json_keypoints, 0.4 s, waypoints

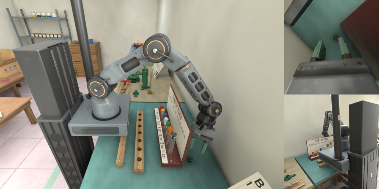R 502 -194 886, -21 -34 -92, -86 51 0, 39. Base. Camera 231 -596 1388, 3 87 -50, 100 -2 2
{"arm": {"points": [527.1, -153.1, 995.5, 527.5, -209.6, 885.5, 476.5, -179.3, 885.8]}, "base": [0.0, 0.0, 0.000]}

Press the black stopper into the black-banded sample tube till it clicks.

{"arm": {"points": [525.8, -151.9, 943.5, 515.2, -210.8, 835.3, 468.9, -173.6, 835.9]}}
